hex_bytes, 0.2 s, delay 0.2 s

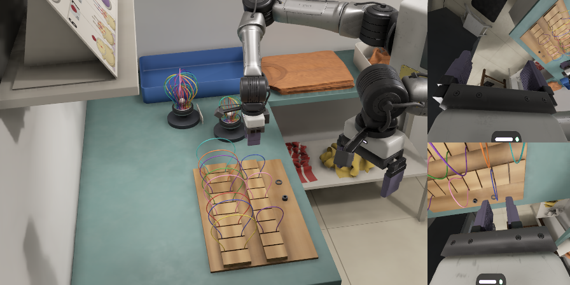R 84 982 1323, 0 100 1, -14 -1 99, 27. L 259 648 756, 0 100 0, -60 0 80, 94. Base. Camera 1976, -2 60 80, 100 3 0

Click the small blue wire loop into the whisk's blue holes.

7F97EA8BE800800800B43800800800800800800000800800800
